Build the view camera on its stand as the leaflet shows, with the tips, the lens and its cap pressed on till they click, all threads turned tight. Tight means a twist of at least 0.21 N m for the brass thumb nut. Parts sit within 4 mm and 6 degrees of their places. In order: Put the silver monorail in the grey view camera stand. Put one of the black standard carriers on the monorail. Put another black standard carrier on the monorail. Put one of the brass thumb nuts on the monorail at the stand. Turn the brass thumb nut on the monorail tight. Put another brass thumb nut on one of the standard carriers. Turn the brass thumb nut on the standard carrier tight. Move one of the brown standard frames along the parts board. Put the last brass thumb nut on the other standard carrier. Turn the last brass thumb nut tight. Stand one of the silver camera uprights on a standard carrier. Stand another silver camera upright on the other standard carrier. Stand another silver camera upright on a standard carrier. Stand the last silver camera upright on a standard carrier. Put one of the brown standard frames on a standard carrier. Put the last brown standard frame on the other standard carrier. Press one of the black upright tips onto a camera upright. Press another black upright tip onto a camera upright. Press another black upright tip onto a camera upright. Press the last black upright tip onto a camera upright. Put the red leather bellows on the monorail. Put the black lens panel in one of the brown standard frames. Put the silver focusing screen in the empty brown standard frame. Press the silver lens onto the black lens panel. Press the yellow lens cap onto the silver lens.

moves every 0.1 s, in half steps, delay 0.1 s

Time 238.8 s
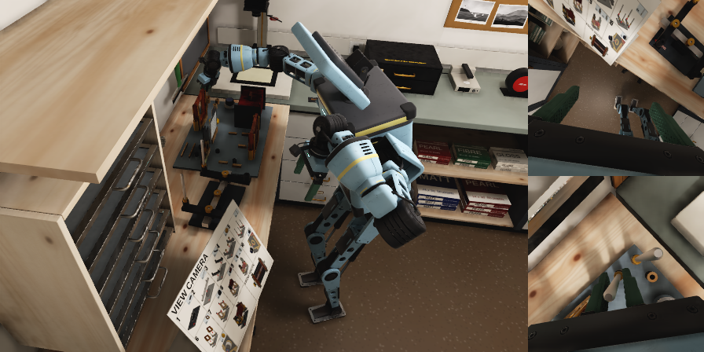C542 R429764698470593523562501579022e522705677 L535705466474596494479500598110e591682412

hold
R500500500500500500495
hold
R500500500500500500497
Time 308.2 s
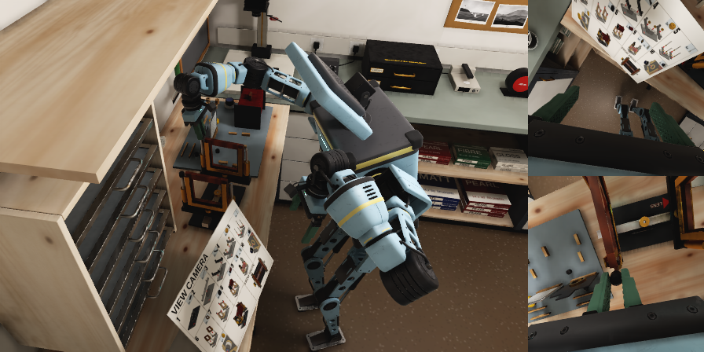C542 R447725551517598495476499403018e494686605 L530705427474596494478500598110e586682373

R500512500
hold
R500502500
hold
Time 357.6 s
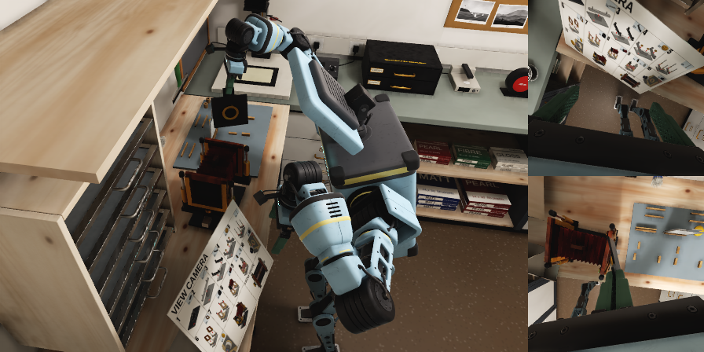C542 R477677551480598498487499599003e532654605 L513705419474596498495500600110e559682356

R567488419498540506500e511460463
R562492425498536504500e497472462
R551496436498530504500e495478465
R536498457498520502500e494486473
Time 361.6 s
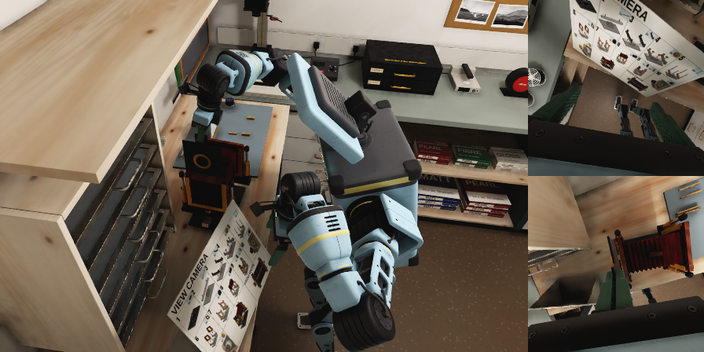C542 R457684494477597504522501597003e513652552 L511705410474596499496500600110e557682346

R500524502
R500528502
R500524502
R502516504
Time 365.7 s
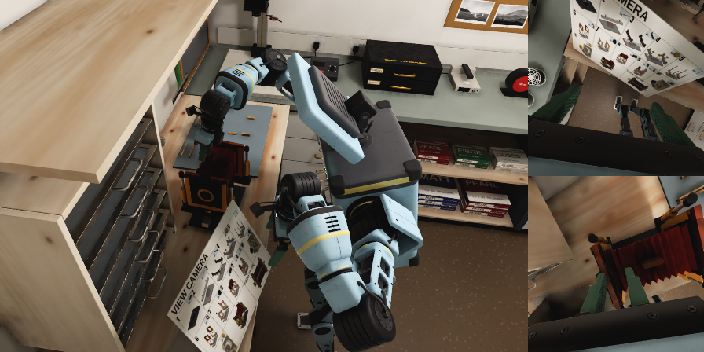C542 R456711509478597503538505592030e509660569 L511705409474596499496500600110e557682346

R493494600492534495500
R492500602492536495500
R494500604494534496500
R494500606494532496500
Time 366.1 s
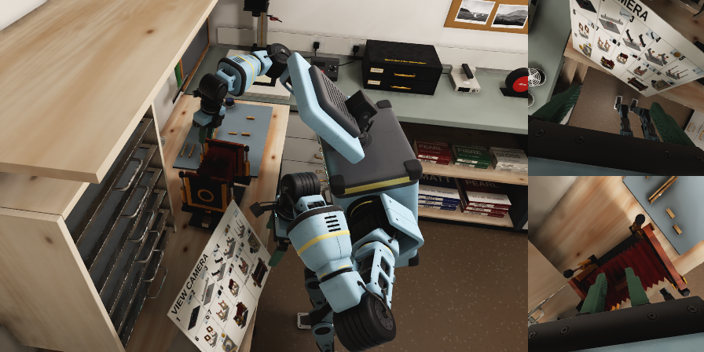C542 R454710534483598503563509577030e516663588 L511705410474596499496500600110e557682346

R492500608494530498500e530514554
R492500606496530498500e534512551
R494502604496530496500e529516544
R492502606494528496500e529518542
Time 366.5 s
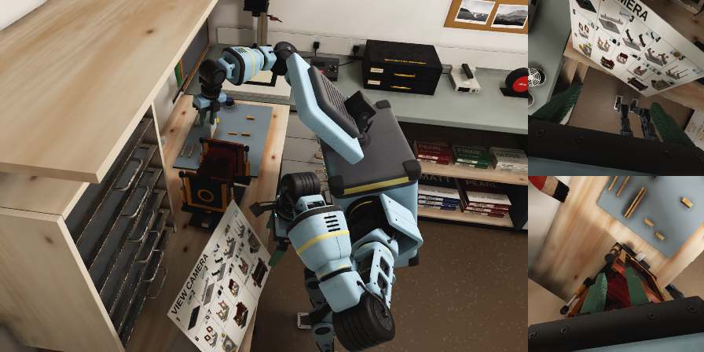C542 R453710557486599502579510560030e523667600 L511705410474596499496500600110e557682346

R492506606496528496500
R492504606496530498500
R494506606496530496500
R494508606496530496500e514514521
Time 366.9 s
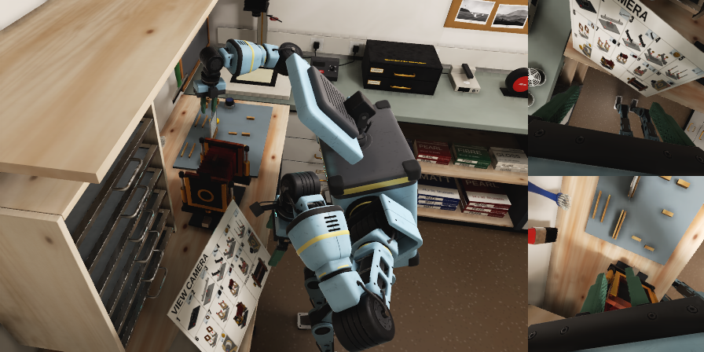C542 R451712581489599501591510540030e528672607 L511705410474596499496500600110e557682346

R492510604498530496500e511512515
R492510604498532496500e503514510
R492516604496534496500e498514506
R492512604496534496500
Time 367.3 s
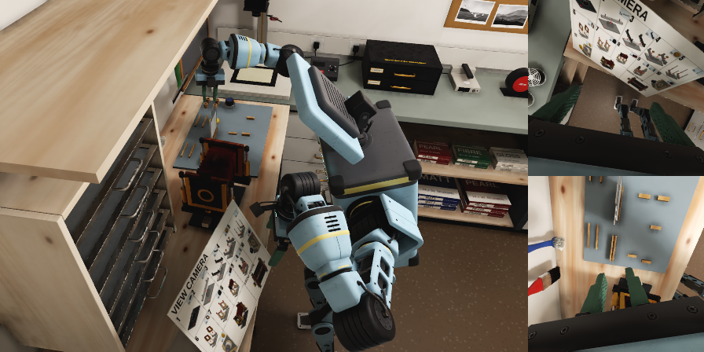C542 R450714604493600500598507517030e529675610 L511705410474596499496500600110e557682346

R494518602498534496500
R494524602500532496500
R493536594500528496500
R492550580500522498500
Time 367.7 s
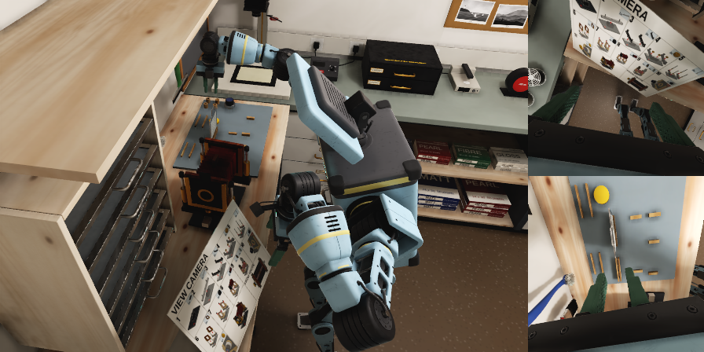C542 R449720626497600499600503492030e524679608 L511705410474596499496500600110e557682346

R494568548500512498500
R499580516e503528512
R500574502
R500554498
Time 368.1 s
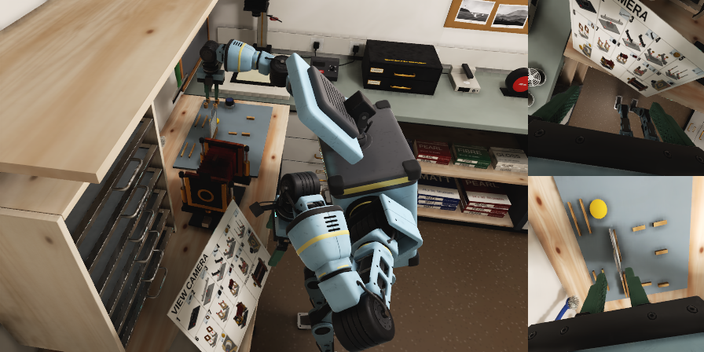C542 R448736632498600499599502487030e523686609 L511705410474596499496500600110e556682346

R500530498500500502500
hold
hold
hold
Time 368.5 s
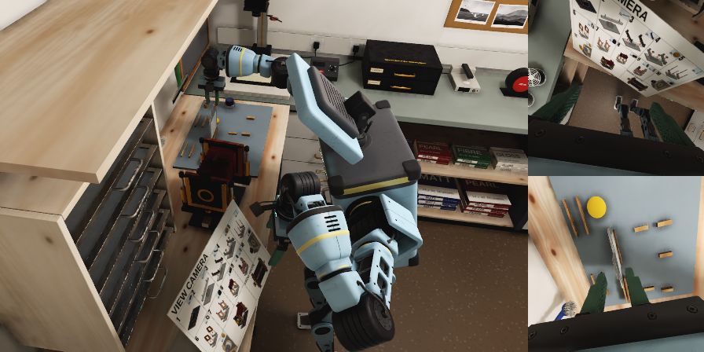C542 R448740632497600499599503487030e524688610 L511705410474596499496500600110e557682346

R498516502
R498534504
R500540502
R500534500
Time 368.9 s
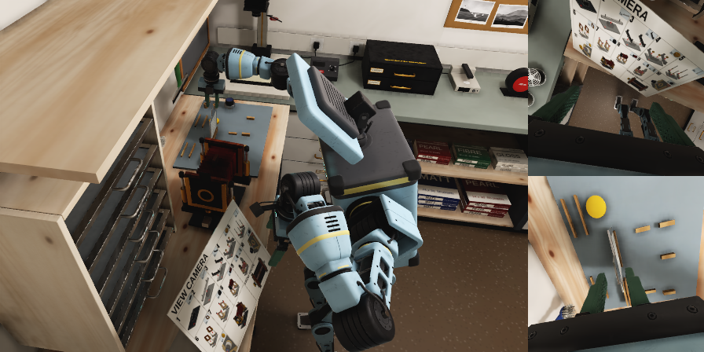C542 R448745633497600499599503487030e523690611 L511705410474596499496500600110e557682346

R500528500
R500522500
R500514500
hold
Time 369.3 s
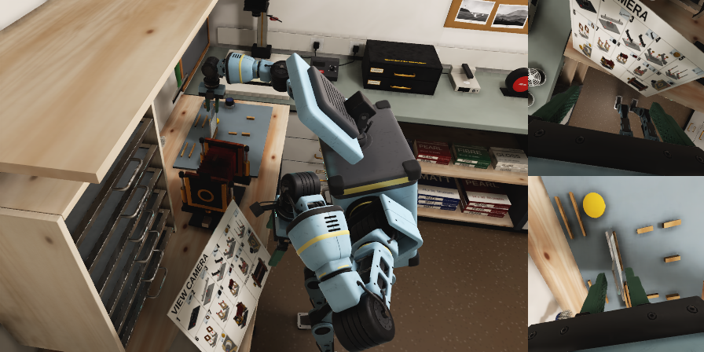C542 R448750633497600499599503487030e524692611 L511705410474596499496500600110e557682346

hold
hold
R500498500500500500493
hold
R500500500
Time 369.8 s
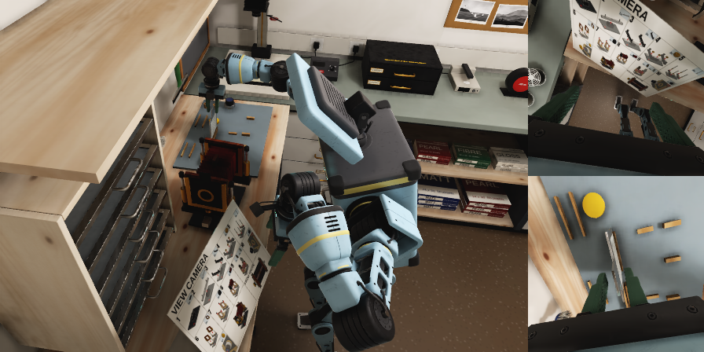C542 R448750633497600499599503487023e524692611 L511705410474596499496500600110e557682346

R500500500500500500493
hold
R500500500500500500494
hold
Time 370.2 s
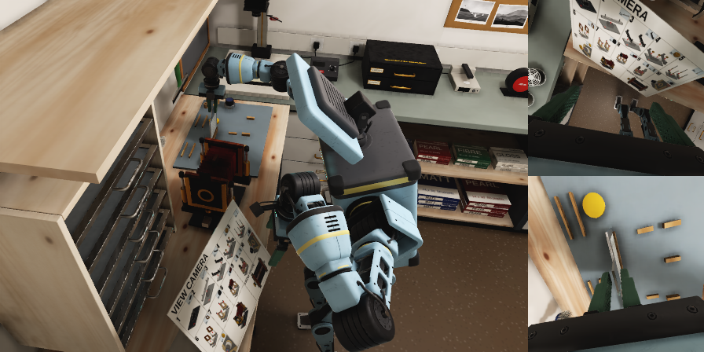C542 R448750633497600499599503487010e524692611 L511705410474596499496500600110e557682346

R500500500500500500497
hold
R500500500500500500497
hold
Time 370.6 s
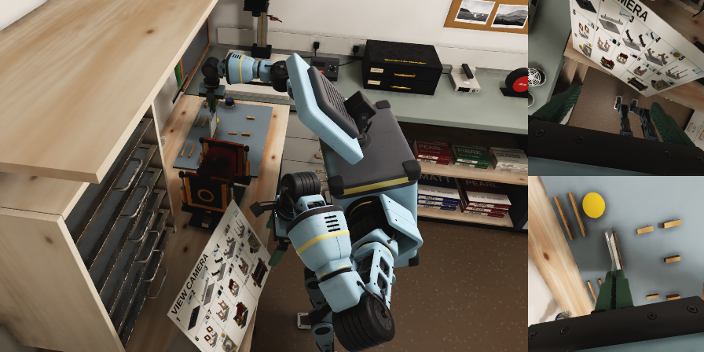C542 R448750633497600499599503487003e524692611 L511705410474596499496500600110e557682346

hold
R500490500500500500504
R500474500
R500452500
R500436498500498500500
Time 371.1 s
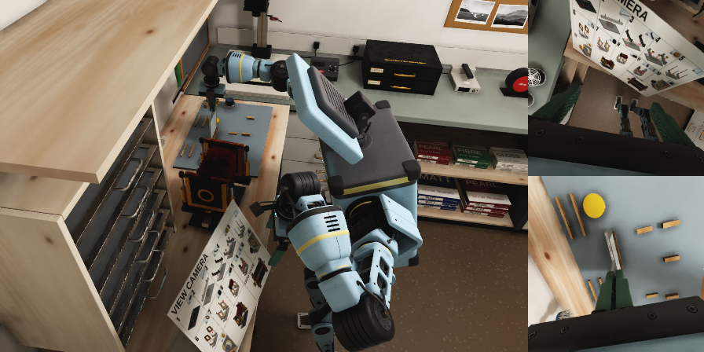C542 R448746633497600499599503487003e524690611 L511705410474596499496500600110e557682346

R501422488500494500500
R506412474500486500500
R511408461502476500500e514456499
R516412447502468500500e518454501
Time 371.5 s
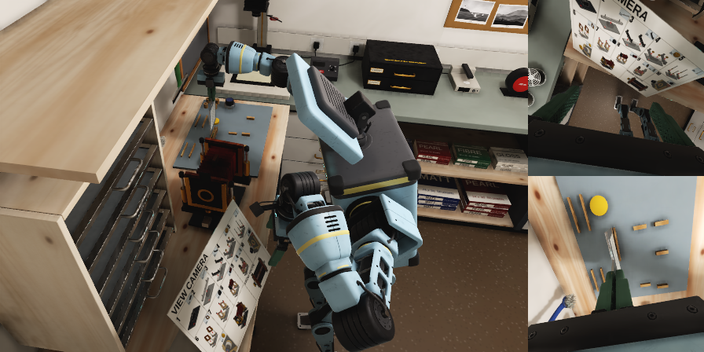C542 R449729629497600499600503495003e525683610 L511705410474596499496500600110e557682346

R519420435500462498500e518460497
R519426427500458498500
R520432421500458498500
R520436417500458498500
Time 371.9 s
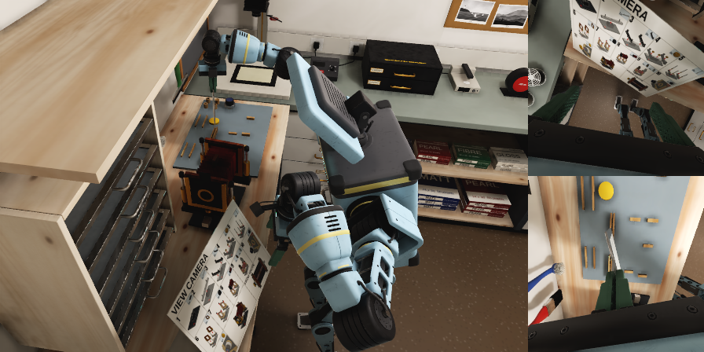C542 R453712614498600500597502524003e529675610 L511705410474596499496500600110e557682346

R522440415500458498500
R523444413500460500500e509468489
R523446411500460500500
R525450410500460498500
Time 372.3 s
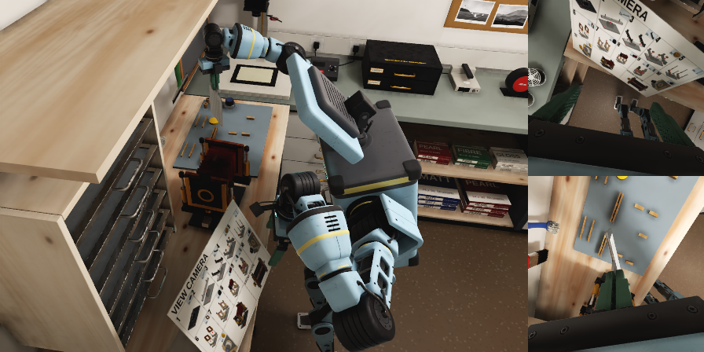C542 R458699596498600500585502553003e531668607 L511705410474596499496500600110e557682346

R523454407498460498500
R523458407498458498500
R525460406500454500500e490470471
R525462406500452500500e492470469
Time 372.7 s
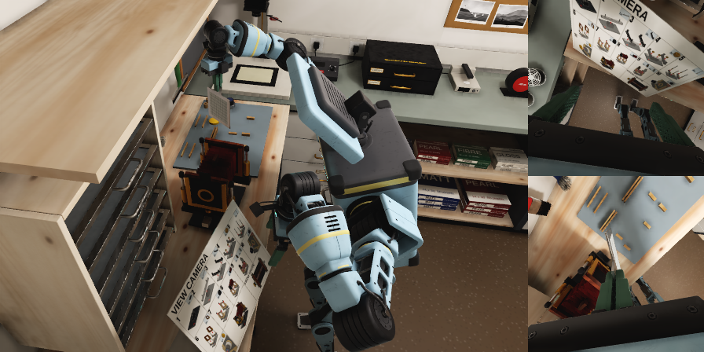C542 R463689575499600499563501577003e529663602 L511705410474596499496500600110e557682346

R525468408500452498500e485474465
R522478413500454498500e484480467
R518490425500462500500
R514504445498476500500
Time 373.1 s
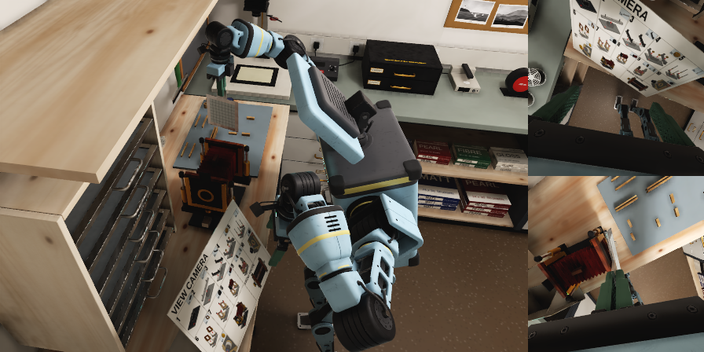C542 R468683555499600500532500595003e526659595 L511705410474596499496500600110e557682346

R511510467498486498500
R505506486
hold
hold
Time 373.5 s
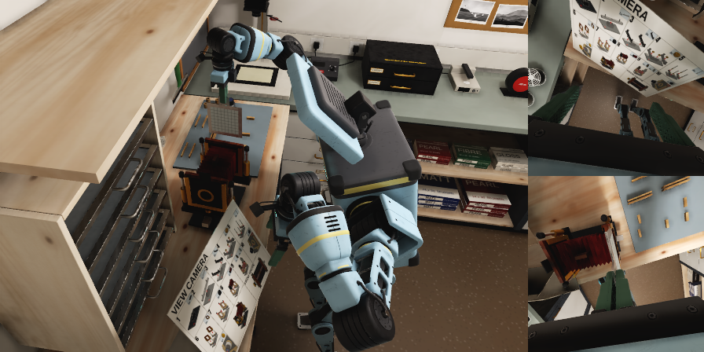C542 R470684549500600499523501597003e525659595 L511705410474596499496500600110e557682346

R498512502500500500500
R498526502
R498530502
R498524498
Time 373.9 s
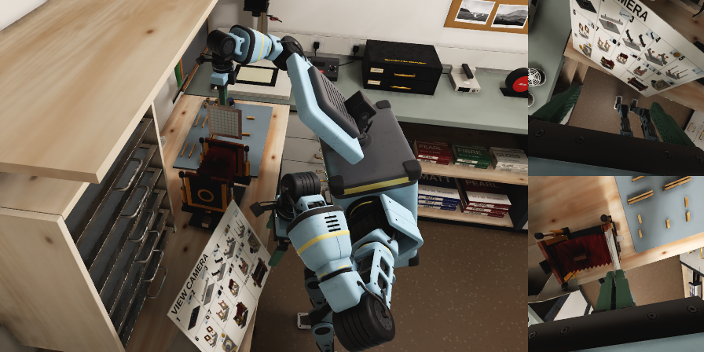C542 R470687549500600499523501597003e525660596 L511705410474596499496500600110e557682346

R498516494
R499510492
R498512494
R500514498
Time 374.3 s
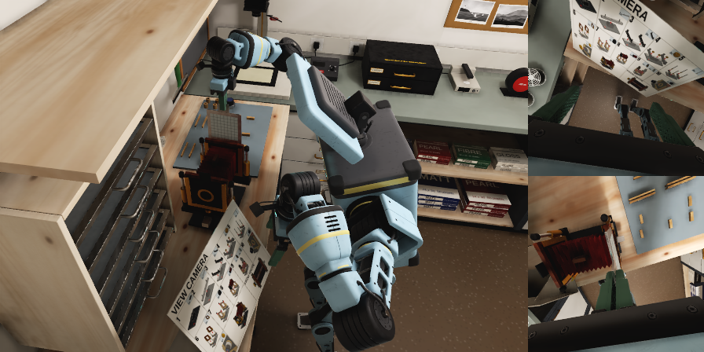C542 R469691548500600499523501597003e524662596 L511705410474596499496500600110e557682346

R500510502
hold
hold
hold
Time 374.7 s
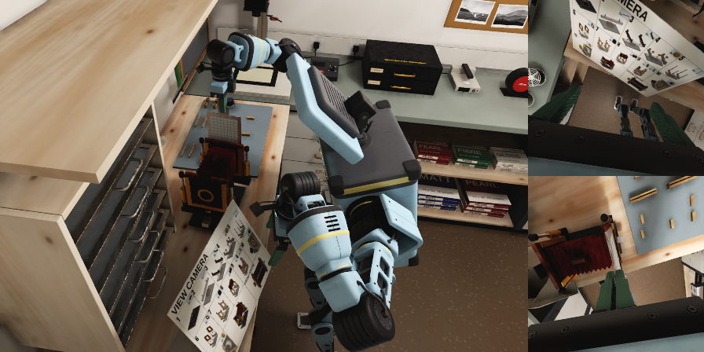C542 R469693548500600499523501597003e524663597 L511705410474596499496500600110e557682346

R502514498e504500504
R502530498e503506508
R500544500e499516512
R500554500e499522516
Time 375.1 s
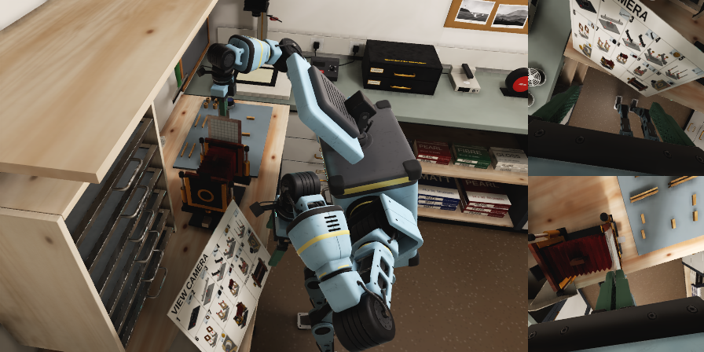C542 R469697548500600499523501597003e524663598 L511705410474596499496500600110e557682346

R500558500e499522516
R500562500e497526516
R500566500e493526512
R500562500e497522512
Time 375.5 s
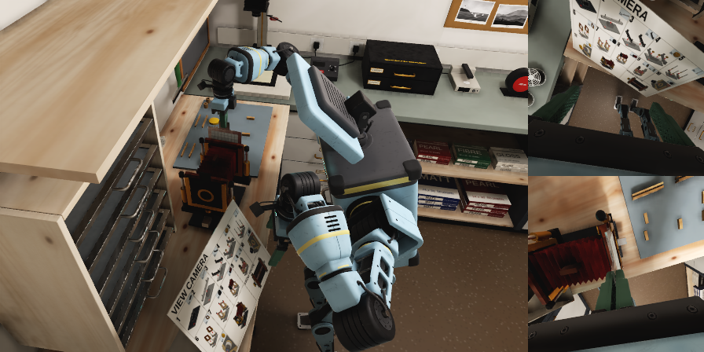C542 R469711548500600499524501597003e523668601 L511705410474596499496500600110e557682346

R500554500e497520510
R500546500e499518510
R500534500e498514506
R500524500e498510504
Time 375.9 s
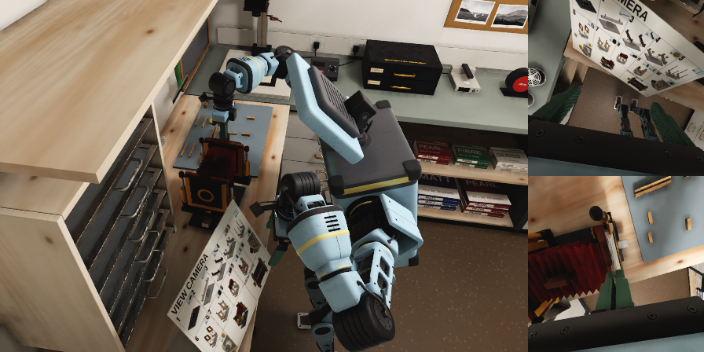C542 R469723548500600499524501597003e522674603 L511705410474596499496500600110e557682346

R500512500e500504502
hold
hold
hold
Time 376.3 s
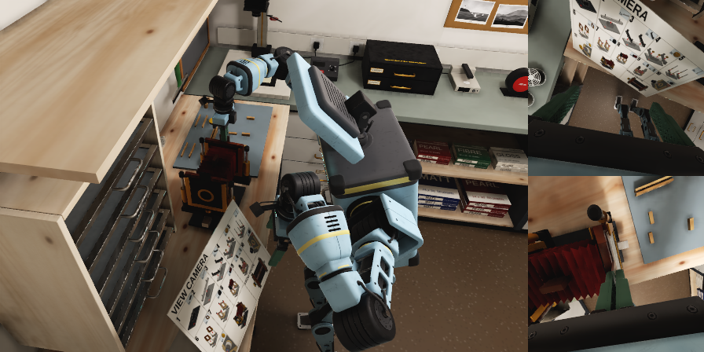C542 R469724548500600499524501597003e522674604 L511705410474596499496500600110e557682346

R500502500500498500540
R500502500500498500540
R500502500500500500540
R500500500500500500540
R500498500500500500531
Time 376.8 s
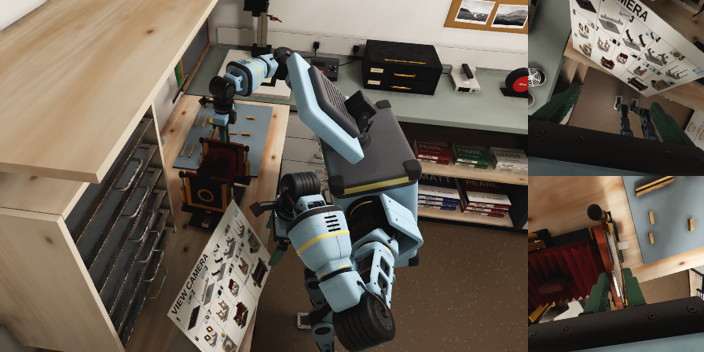C542 R469725548500600499523501597031e522674604 L511705410474596499496500600110e557682346

hold
hold
hold
R500498500
R500482500
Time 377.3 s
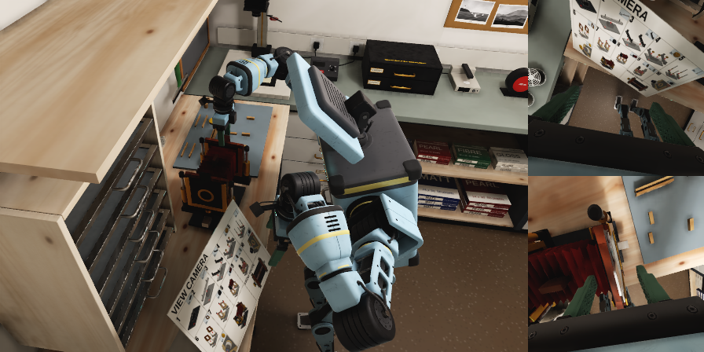C542 R469724548500600499523501597062e522674604 L511705410474596499496500600110e557682346

R500464500
R500448504
R499442516502504500500
R498456552510512505500e523480510
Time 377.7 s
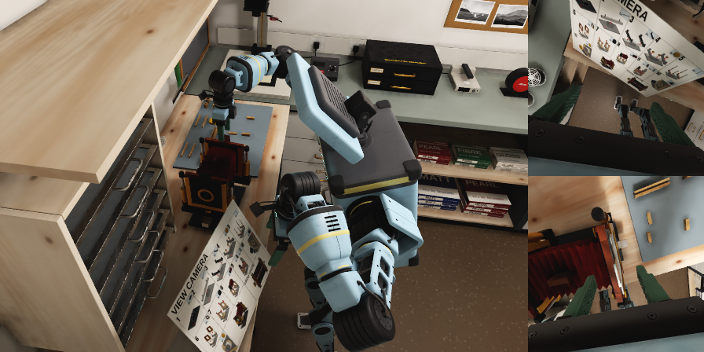C542 R469716549500600499524501597062e523671603 L511705410474596499496500600110e557682346

R495478590517518509500
R494492608521522510500
R494496612523522512500
R492498610521522514500e538510533
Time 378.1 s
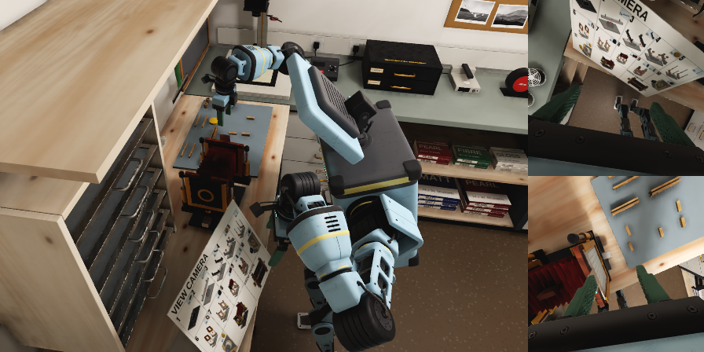C542 R468711565495599510535492593062e529671608 L511705410474596499496500600110e557682346

R494498608519520513500
R494498610519520513500
R494500610519518513500
R494502610517518513500e532520526
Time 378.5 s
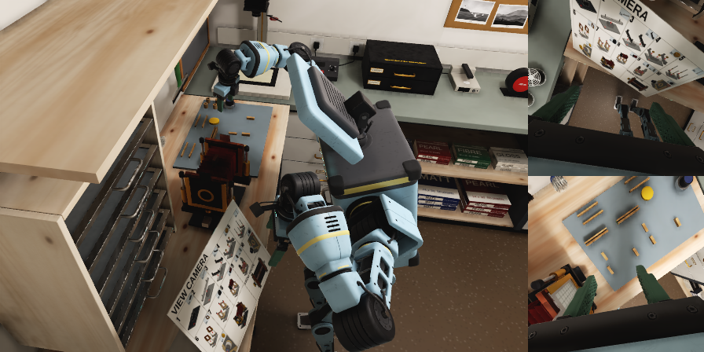C542 R467711589489596526551483584062e537674615 L511705409474596499496500600110e557682346

R494504608517516513500e530520524
R494504606515516513500e528534526
R494506608515516515500
R494510608515516515500
